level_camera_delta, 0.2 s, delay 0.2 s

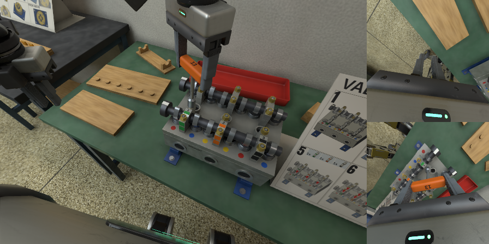R 19 201 275, 0 100 0, -53 0 85, 76. L -323 288 278, 0 100 0, 98 0 19, 20. Base. Head 14 53. Camera 460, 0 80 60, 100 0 0

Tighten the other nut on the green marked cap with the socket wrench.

R501484500500493500490 L500500500
